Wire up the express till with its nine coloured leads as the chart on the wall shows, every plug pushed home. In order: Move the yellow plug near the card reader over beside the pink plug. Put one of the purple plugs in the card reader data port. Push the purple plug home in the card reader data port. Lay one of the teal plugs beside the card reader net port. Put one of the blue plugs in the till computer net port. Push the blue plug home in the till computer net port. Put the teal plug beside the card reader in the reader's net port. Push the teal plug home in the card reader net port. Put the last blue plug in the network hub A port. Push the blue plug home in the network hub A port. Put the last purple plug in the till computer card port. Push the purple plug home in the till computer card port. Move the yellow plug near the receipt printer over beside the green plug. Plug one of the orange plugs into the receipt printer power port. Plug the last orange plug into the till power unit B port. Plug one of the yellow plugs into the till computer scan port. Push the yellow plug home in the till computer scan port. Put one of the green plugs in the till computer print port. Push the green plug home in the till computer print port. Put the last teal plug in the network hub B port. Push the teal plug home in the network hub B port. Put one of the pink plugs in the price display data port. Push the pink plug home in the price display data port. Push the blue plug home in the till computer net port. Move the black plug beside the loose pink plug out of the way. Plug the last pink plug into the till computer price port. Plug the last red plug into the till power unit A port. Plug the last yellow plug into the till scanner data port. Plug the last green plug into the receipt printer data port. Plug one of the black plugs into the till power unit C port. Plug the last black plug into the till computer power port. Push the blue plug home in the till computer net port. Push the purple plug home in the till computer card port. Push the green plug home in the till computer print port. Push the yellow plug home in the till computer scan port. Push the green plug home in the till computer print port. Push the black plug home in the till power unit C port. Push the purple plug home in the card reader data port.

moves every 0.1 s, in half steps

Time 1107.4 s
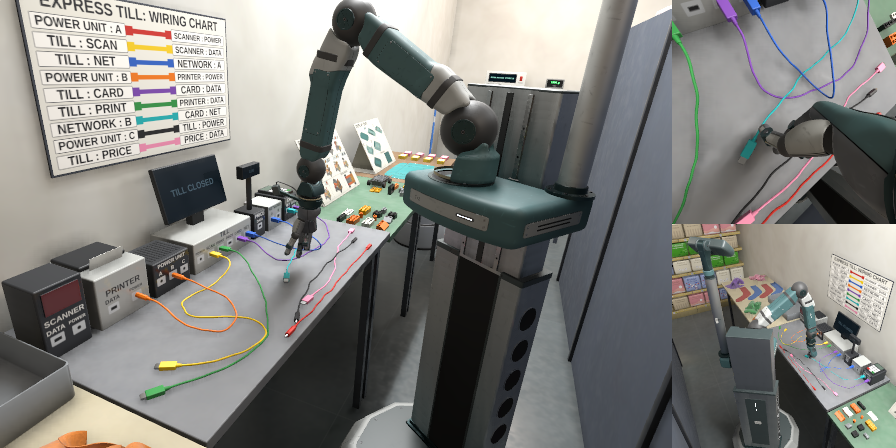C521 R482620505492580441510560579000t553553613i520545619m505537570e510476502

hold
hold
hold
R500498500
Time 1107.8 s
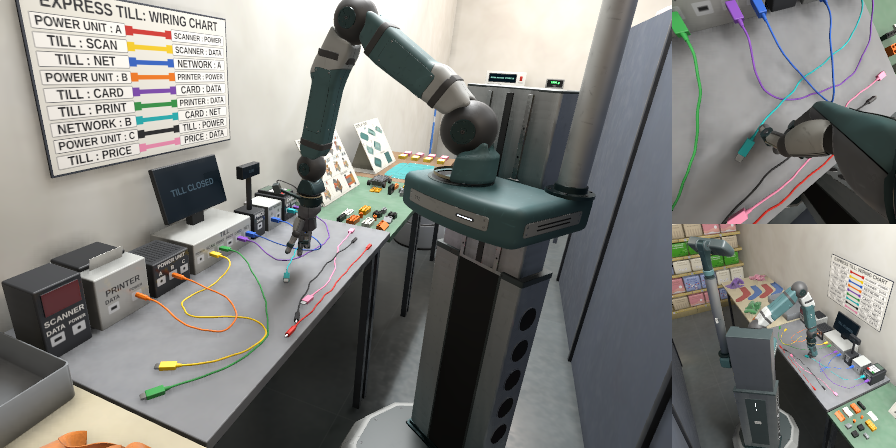C521 R483619506496580440505560580000t553553613i520545619m505537570e510476502

Rt499502499
Rt500502499
hold
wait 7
R495512487500498498500
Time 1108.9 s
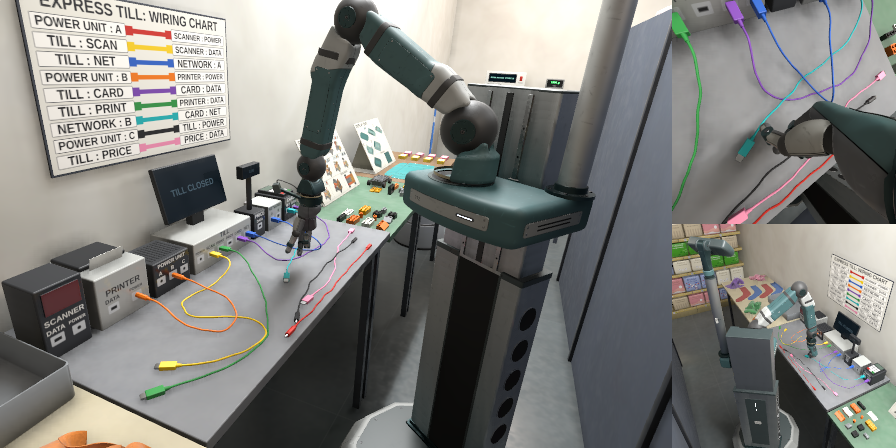C521 R483619506495580440505560580000t553555612i520545619m505537570e510475502

R489526474500494498500
R487534464500492500500
R487536464500492500500
R489536472500492500500
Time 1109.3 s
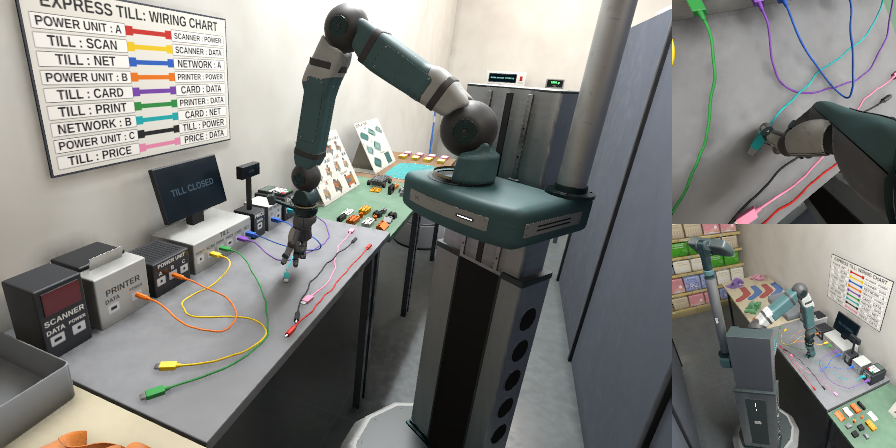C521 R480626499499580440502560580000t553555612i520545619m505537570e505481499

R493534481
R498528490
R499522496
R500512500
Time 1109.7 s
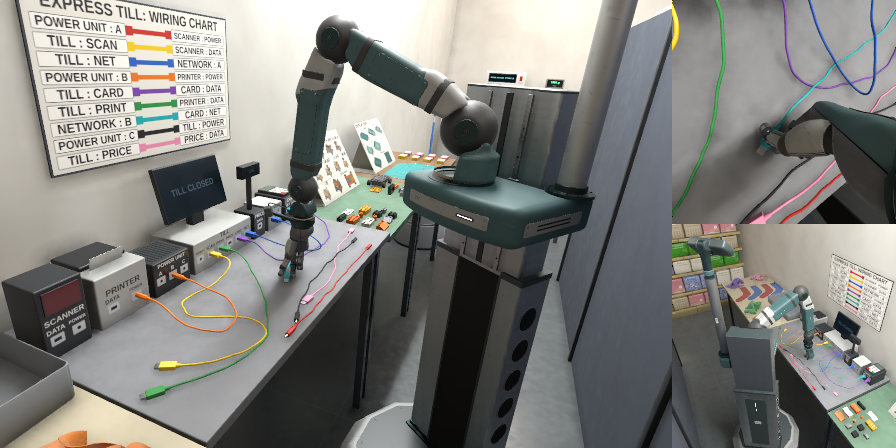C521 R479632497501580440500560580000t553555612i520545619m505537570e501486498

hold
R500500500t499499500
Rt499499498
Rt500496501
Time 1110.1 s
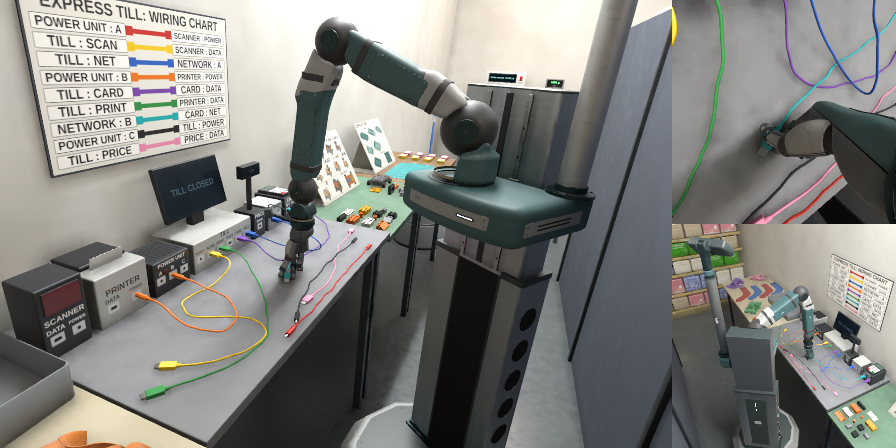C521 R479632497500580440500560580000t553555611i520545619m505537570e501487498

R498502500t501494502
R496502501t500497501i501500500
R496502499t499502499
Rt499505498
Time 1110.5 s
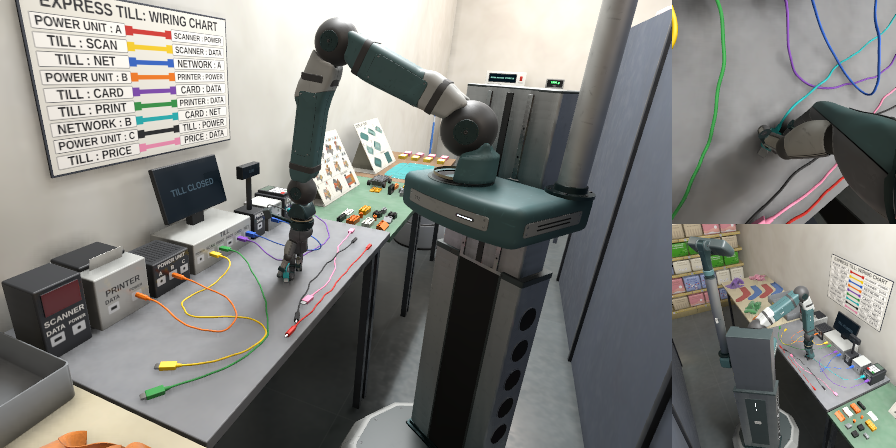C521 R479633497500580440500560580000t553551612i521545620m505537570e500487498

R500500500t499507497
Rt498508497i499500500
Rt490506500
Rt490504501
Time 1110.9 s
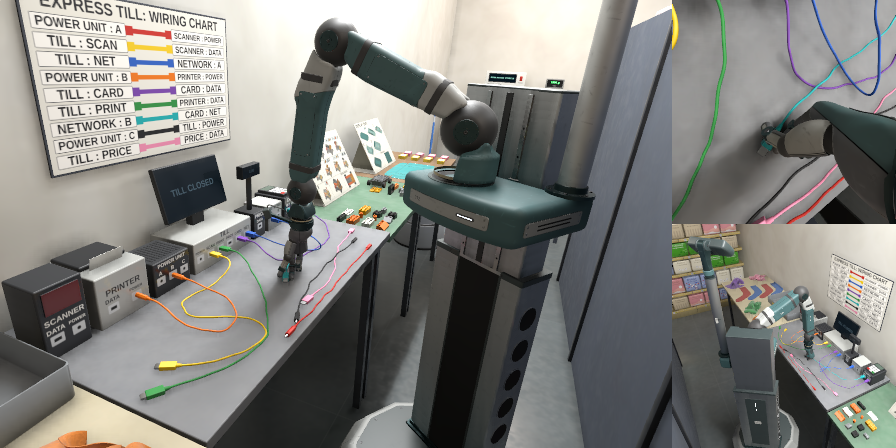C521 R479633497500580440500560580000t552557610i520545620m505537570e500487498

Rt491500502
Rt494498503
Rt495495503
Rt496494503i501500500
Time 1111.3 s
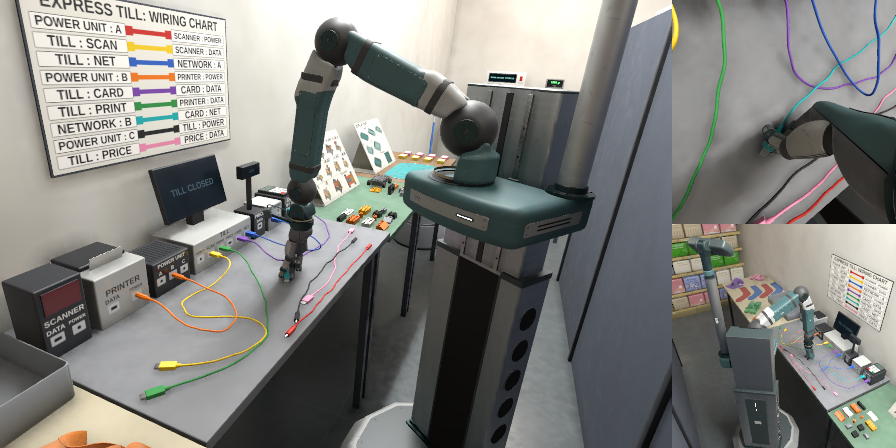C521 R479633497500580440500560580000t549555612i520545619m505537570e500487498

Rt496494503
hold
hold
hold
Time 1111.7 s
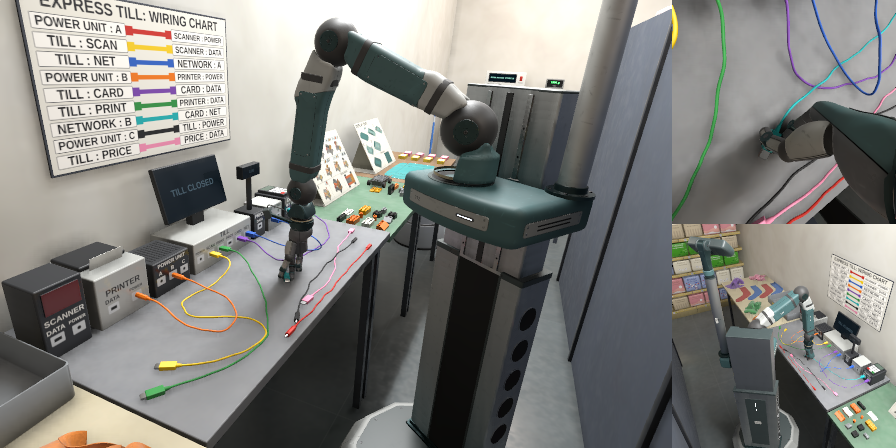C521 R479633497500580440500560580000t550550613i521545619m505537570e500487498

hold
hold
R500498500
R500488500
R500478500
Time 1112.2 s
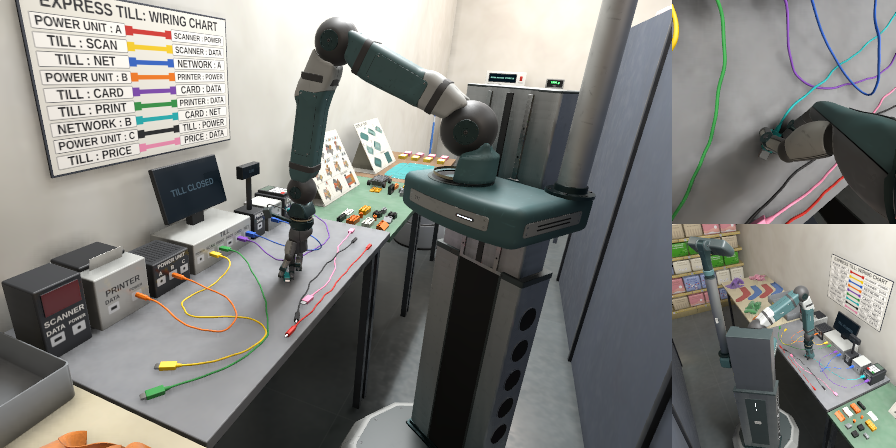C521 R479632497500580440500560580000t550550613i521545619m505537570e501486498

R500472500
R500474500
R500484500500498500500
hold
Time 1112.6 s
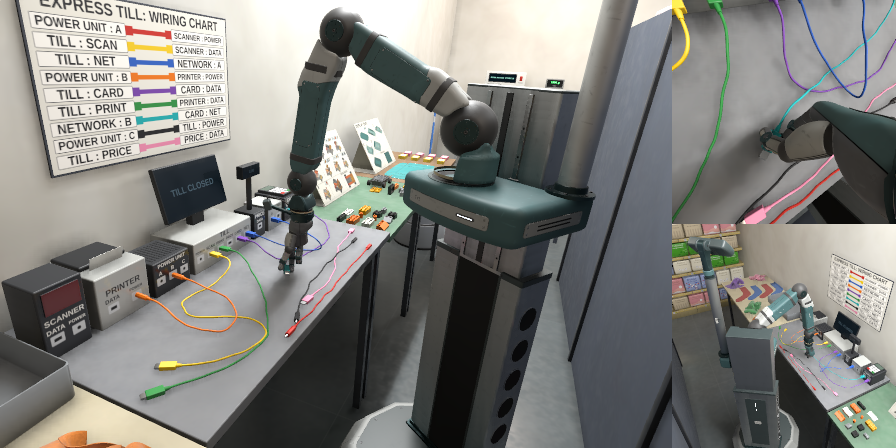C521 R479627497500580440500560580000t550550613i521545619m505537570e503482497

hold
hold
R522498507
R545496514500498502500
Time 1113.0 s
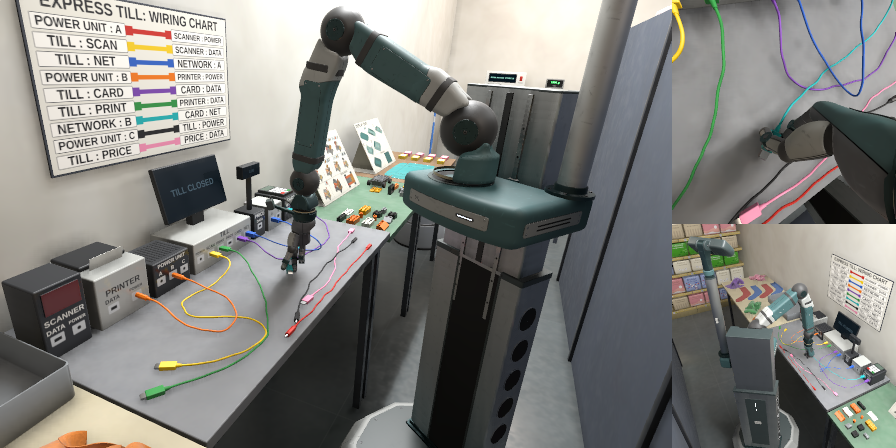C521 R482627498501580440499560580000t550550613i521545619m505537570e504482498

R561494520
R572494523500496500500
R574496525500494500500
R575496527500492500500
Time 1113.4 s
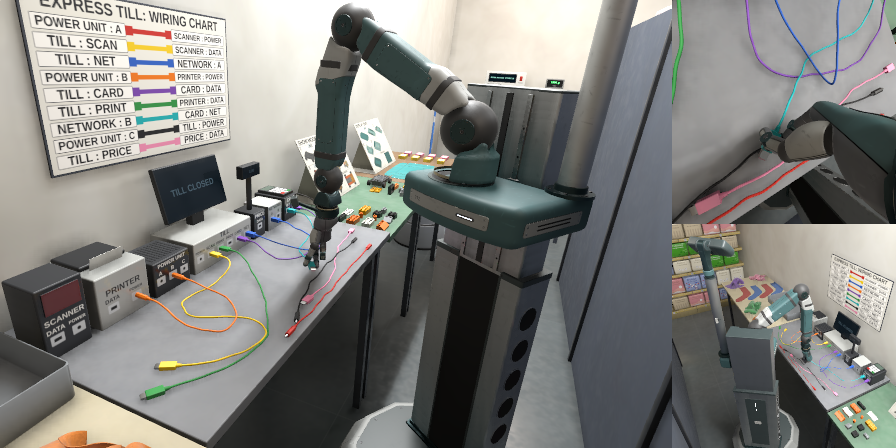C521 R497626503502580440496560580000t550549613i521545619m505537570e509479505

R573496529500488498500
R572498532500484498500
R568498534500482500500
R566498535500480500500
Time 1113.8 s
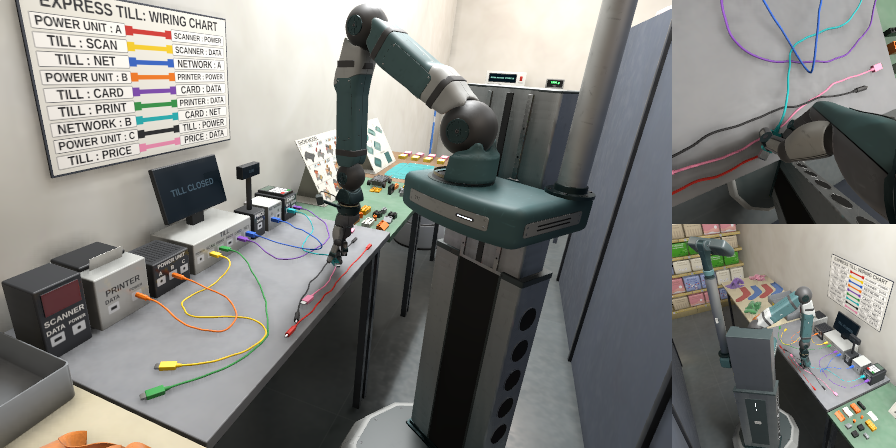C521 R511625509509580441488560579000t550549613i521545619m505537570e517478515

R567498537500480500500
R567498539500480500500
R563498544500480500500
R560498549500480500500
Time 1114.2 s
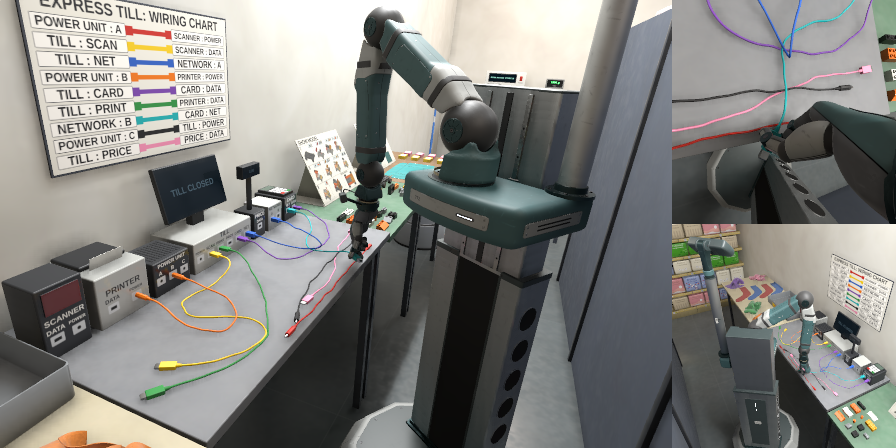C521 R525625517517580443477560577000t550549613i521545619m505537570e528477525

R556498552500480500500
R554496550500480500500
R548496544500484500500
R537498534500488500500
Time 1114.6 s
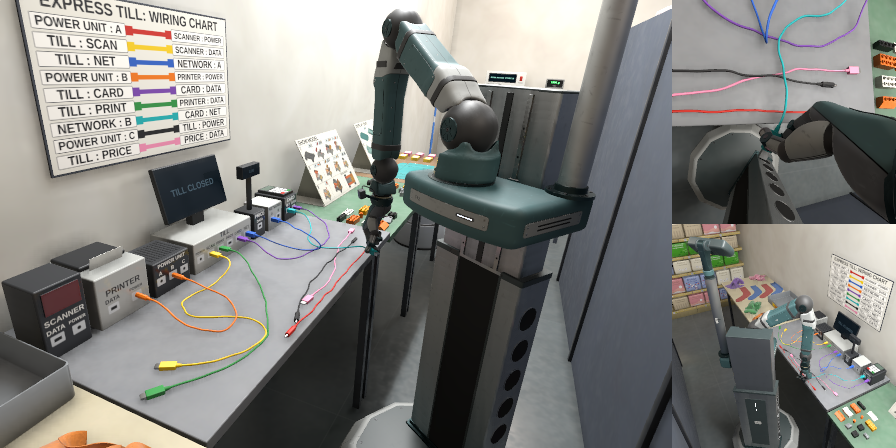C521 R538624529525580446466560572000t550549613i521545619m505537570e540477532

R519500520500492500500
hold
R500500500
hold
R498498499500502500500
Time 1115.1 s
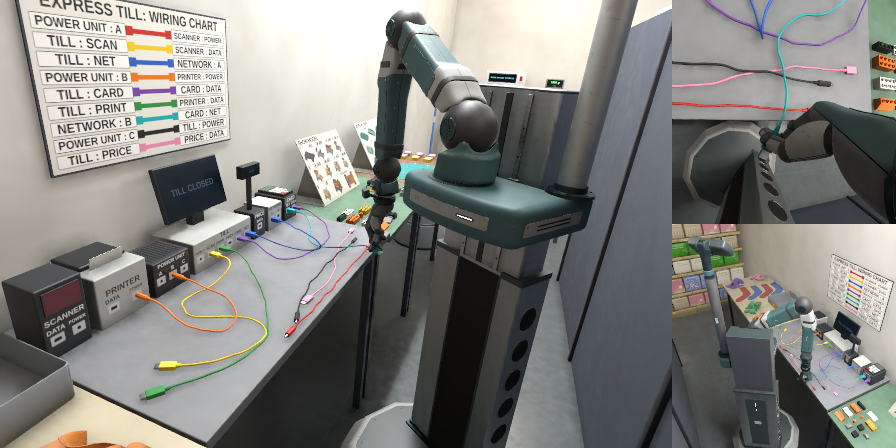C521 R540624530527580446464560572000t550549613i521545619m505537570e543477533

R485490500500516500500
R471482501498532499500
R459474502498548499500
R451468504500558498500
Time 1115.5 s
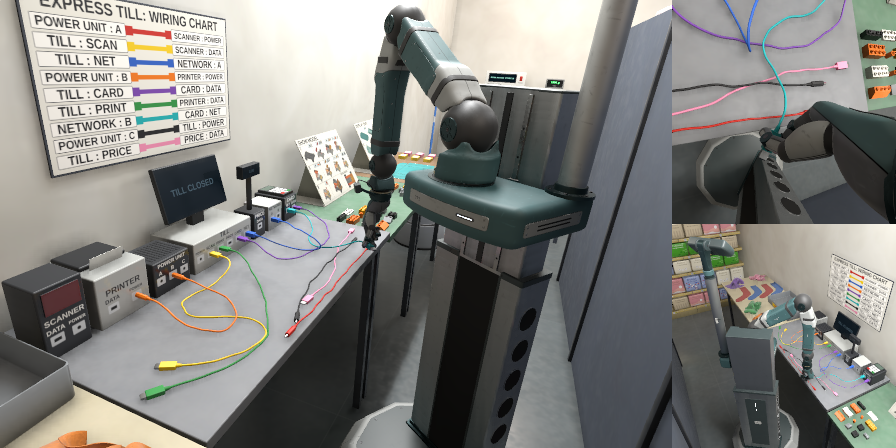C521 R534620530515579441481561577000t550549613i521545619m505537570e541474530

R448466507500562498500
R449468511500562498500
R452474516500562498500
R454478522497562497500
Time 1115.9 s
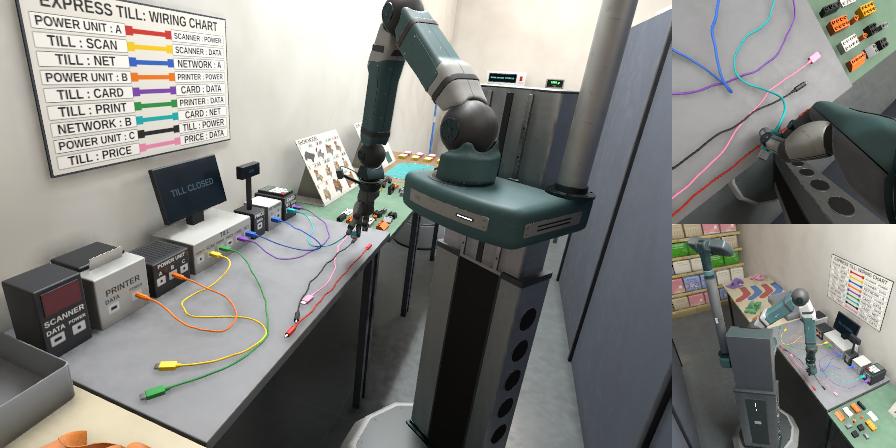C521 R524614532491579439513561578000t550549613i521545619m505537570e538469523

R455482526499562496500
R453482528500564498500
R455484528500564498500
R454486530499562496500
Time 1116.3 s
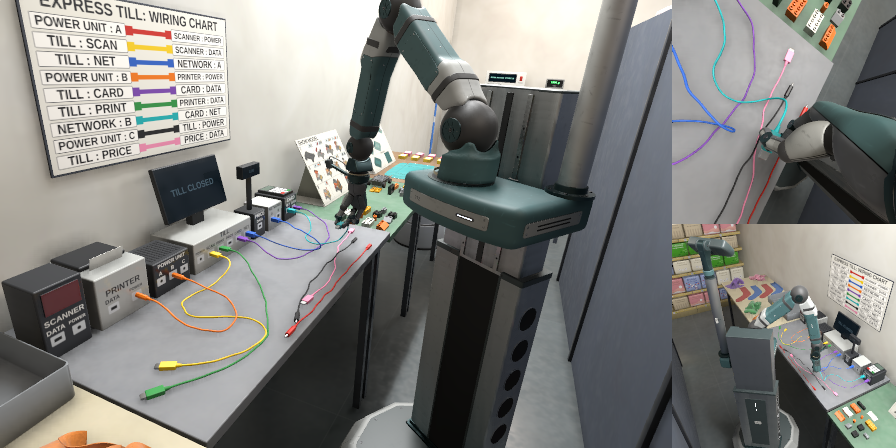C521 R512610539464579451552561560000t550549613i521545619m505537570e535468520

R453492536499562496500
R453498543501562496500
R452502549501562498500
R451506553501562498500
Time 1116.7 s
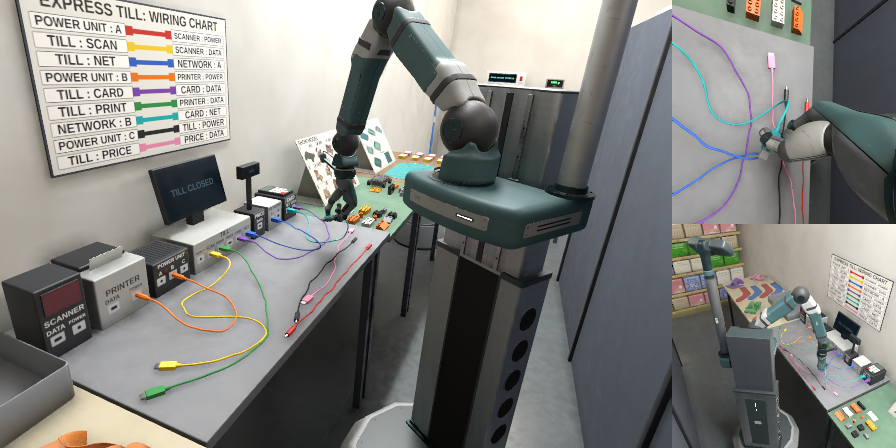C521 R501609549448581472575559530000t550549613i521545619m505537570e532470521

R450508554501562496500
R448508554501562496500
R446508555501560496500
R444510555503556495500
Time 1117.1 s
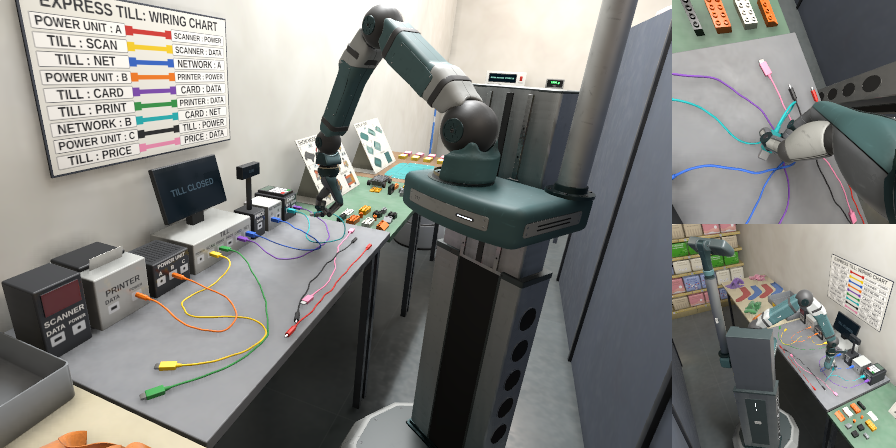C521 R490611562444583497583556494000t550549613i521545619m505537570e526477523

R441512554503548497500
R439512554503540497500
R437512555501536498500
R437514553501534498500
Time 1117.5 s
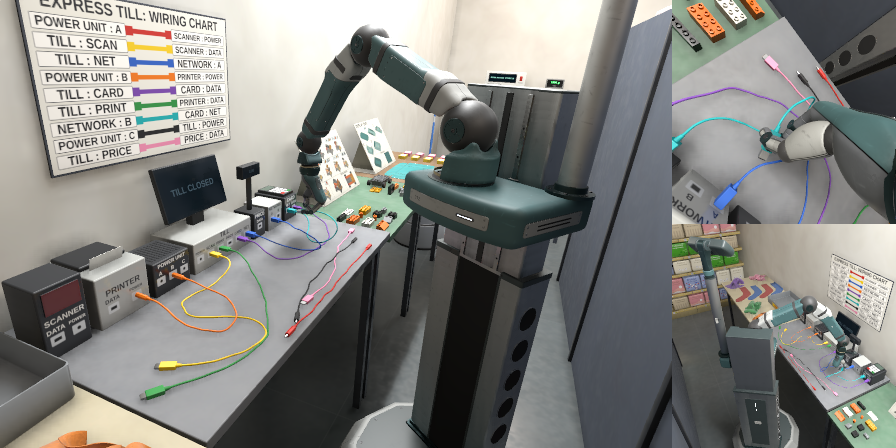C521 R478613573447584514579554471000t550549613i521545619m505537570e520489527

R440514550501530498500
R447514544502526500500
R455520536502520500500
R463530526502512500500
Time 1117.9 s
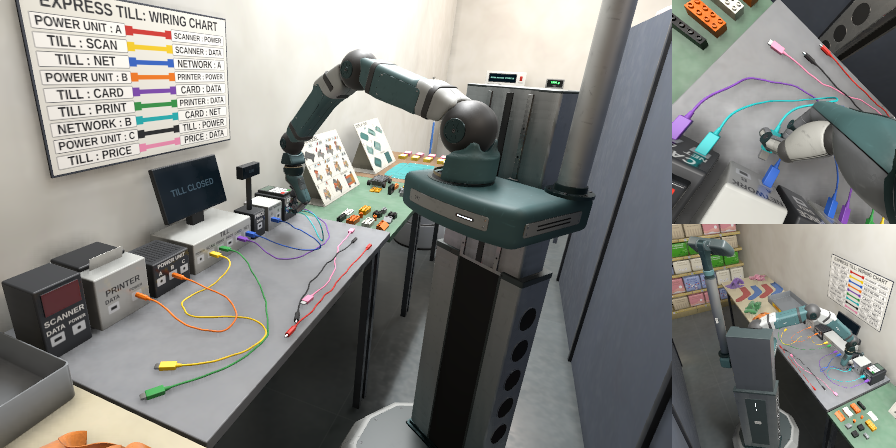C521 R465617584454585526571553454000t550549613i521545619m505537570e515503530

R471536517
R480534511502502501500
R489520505
hold
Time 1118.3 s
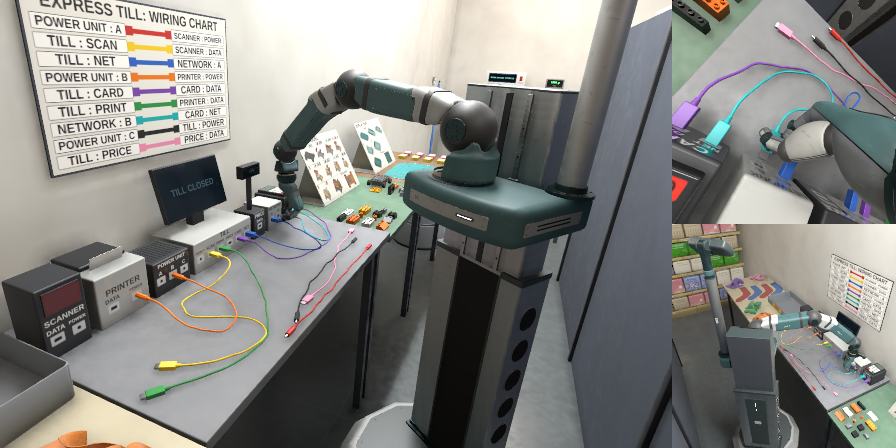C521 R461624587455585528570553452000t550549613i521545619m505537570e512513531

hold
hold
R494500501502502501500
R488500501503506503500
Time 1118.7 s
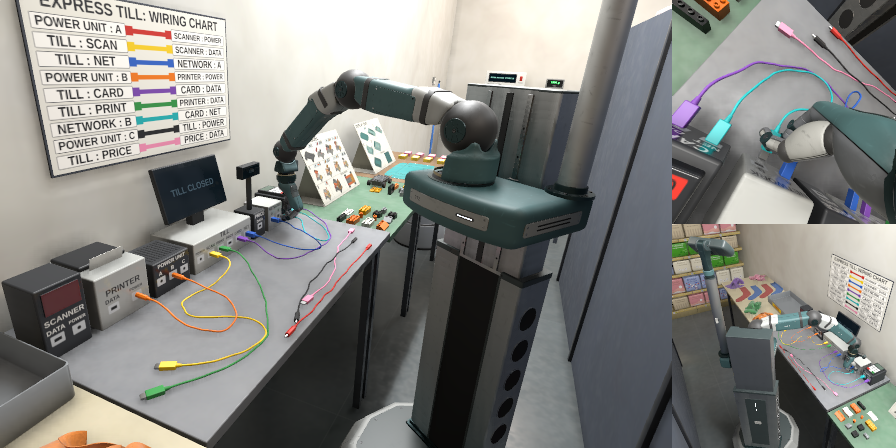C521 R460624587454584529569554452000t550549613i521545619m505537570e512513530

R488500501
R490500502
R494500501500500500500
R496500501
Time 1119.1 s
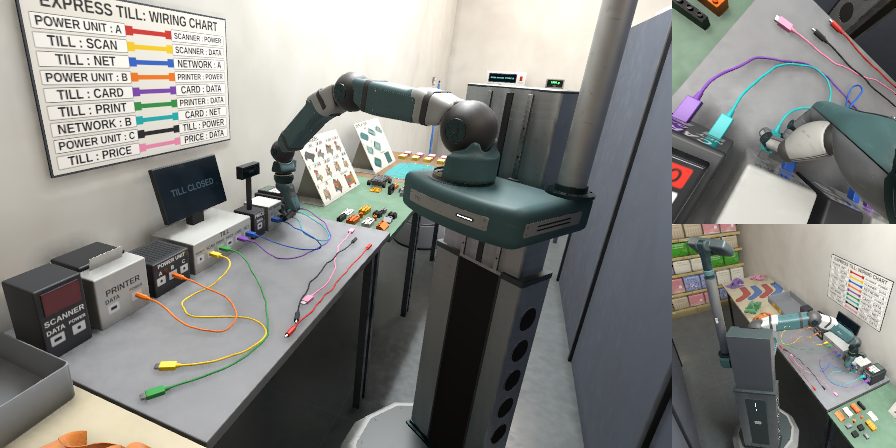C521 R458624588454584531568555452000t550549613i521545619m505537570e512514530

R496500501
hold
R498500499
R498502500
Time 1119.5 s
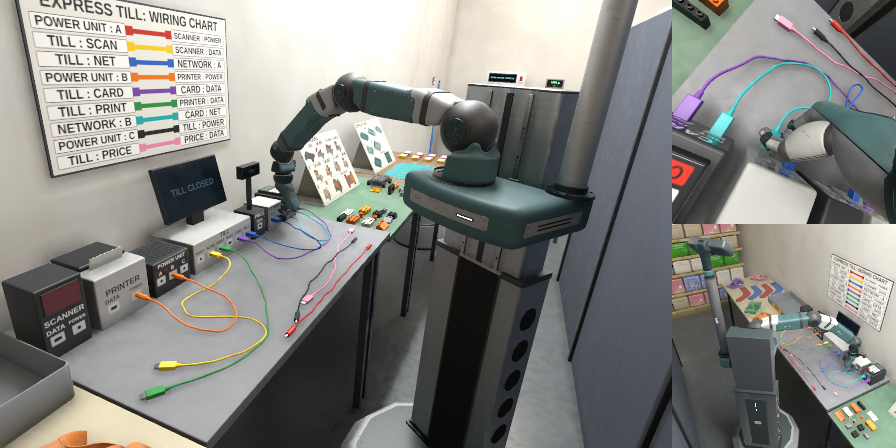C521 R458624588454583531568555451000t550550613i521545620m505537570e511515530

R497502503
hold
hold
R497502503
hold
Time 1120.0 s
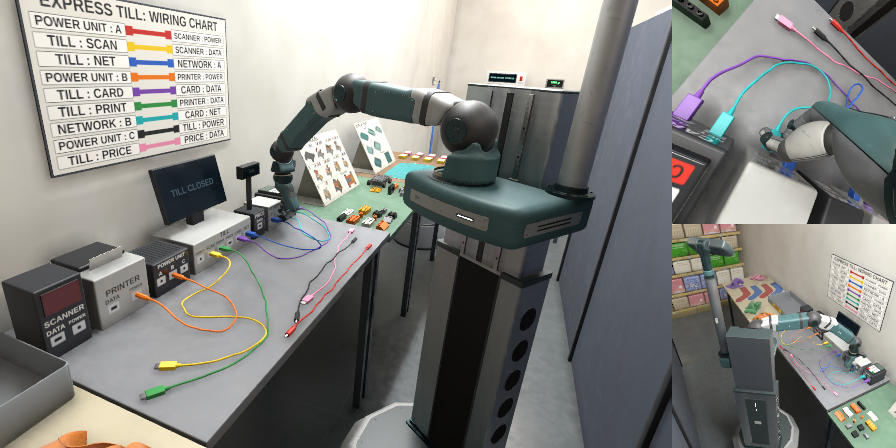C521 R458624588454583531568555451000t550550613i521546620m505537570e511515530

hold
R496500501
hold
hold
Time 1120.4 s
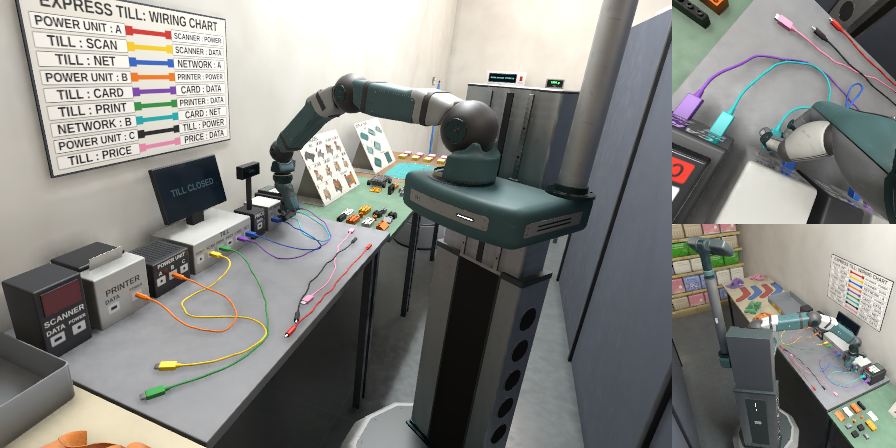C521 R457624588454583531568555451000t550550613i521546620m505537570e511515530

R497502503
hold
hold
hold
Ri499499500
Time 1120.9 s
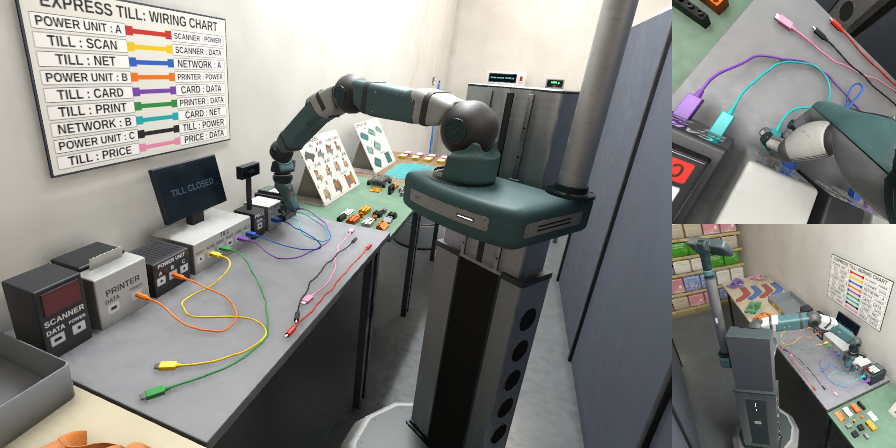C521 R457624588454584531568555451000t550550613i521546620m505537570e511516530

hold
Rt495500501i499498499
Rt495502501
Rt495503500i500497498
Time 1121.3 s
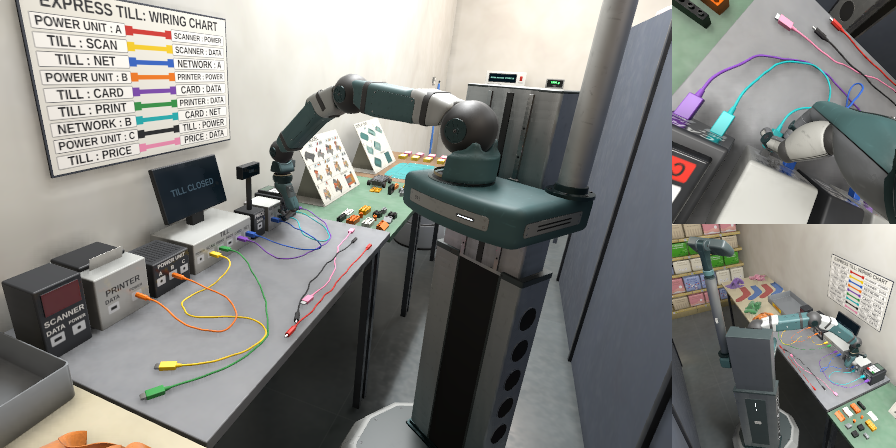C521 R457624588454583531568555451000t548551613i520545620m505537570e511516530

Rt495504500
hold
Rt492503501i501500500
Ri501499500
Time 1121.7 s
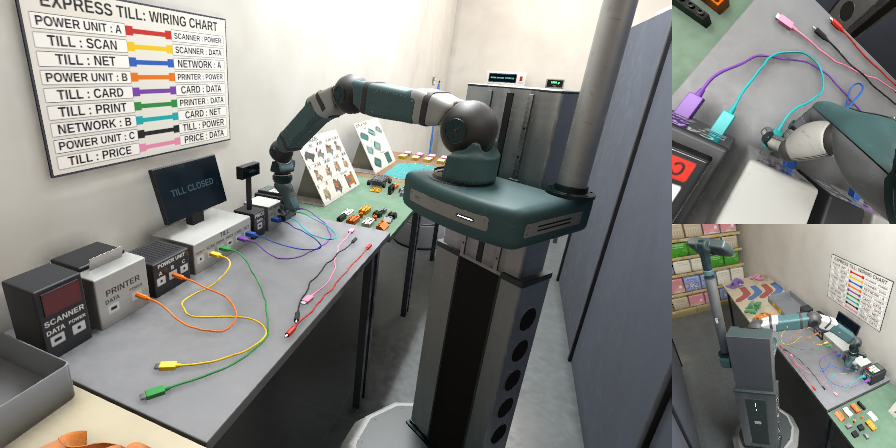C521 R457624588454583531568555452000t548552613i520546620m505537570e511516530

hold
Ri501497500
Ri500496499
Rt491503501i499494498
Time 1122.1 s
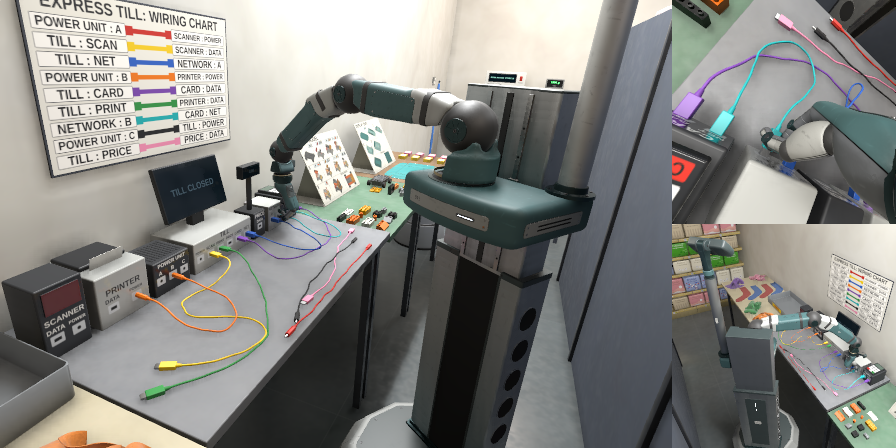C521 R457624588454583531568555452000t549551613i521546621m505537570e511516530

hold
hold
hold
hold
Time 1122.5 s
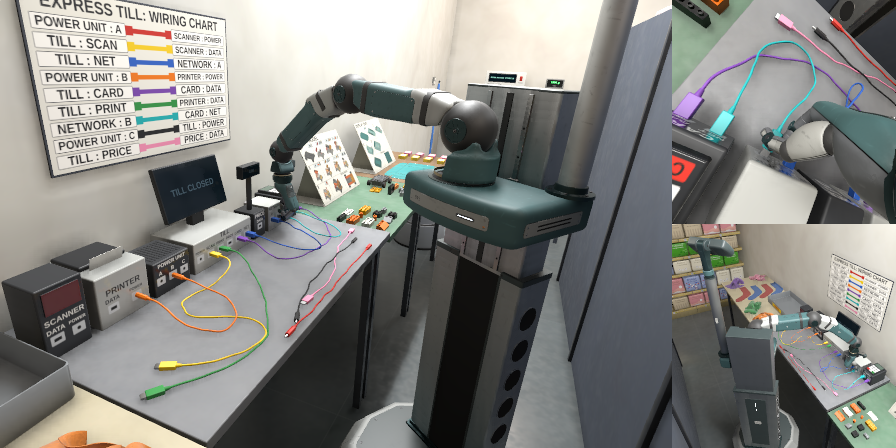C521 R457624588454583531568555452000t548551613i520544620m505537570e511516530

R499502502500492500500
R499502502498484500500
R499500502500488500500
R497500503500494500500
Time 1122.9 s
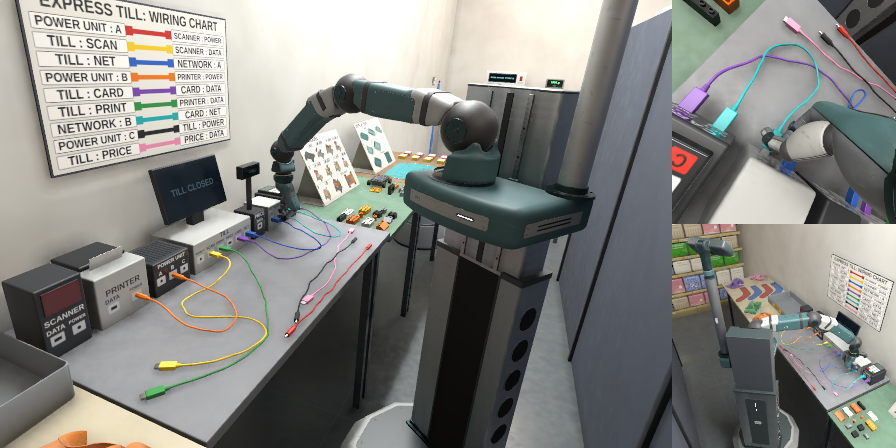C521 R457624588452583527571555456000t548551613i520544620m505537570e511516530

R495500505
hold
R497502505
R495504505
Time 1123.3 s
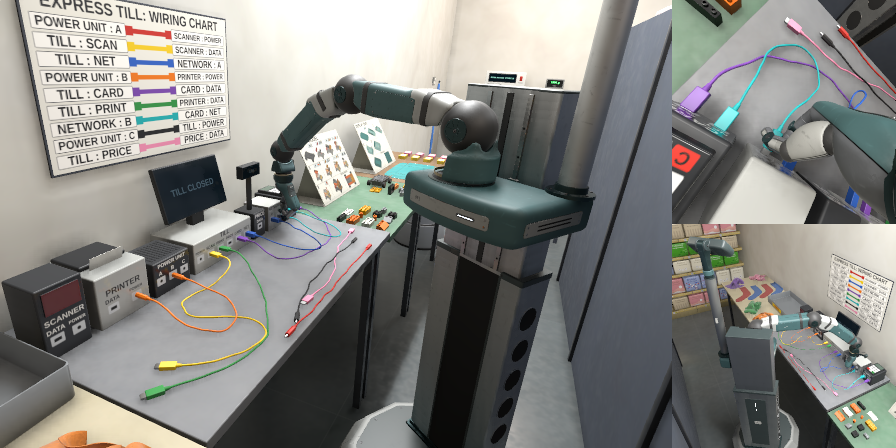C521 R457624588452584527571555457000t548552613i520545620m505537570e512516530

R495504503
R494502501
hold
R497500503
